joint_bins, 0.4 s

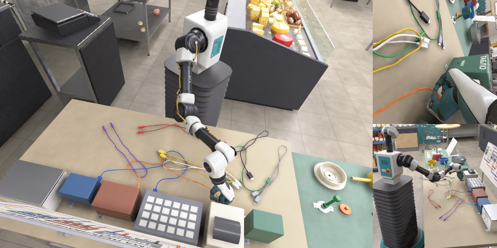R joints 36 35 65 31 -71 -56, 553 -552 37, 1 -48 -88, 83 49 -26, 0, tips 18 37 106, 19 54 108, 6 44 64, -10 43 57, -22 41 52. Torso joints 328. Base. Camera 619 -914 910, -40 52 -75, 75 66 7

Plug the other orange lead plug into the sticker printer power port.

121 128 135 124 136 128 1 129 133 124 130 123 124 128 128 127 128 128 128 128 128 128 128 128 128 128
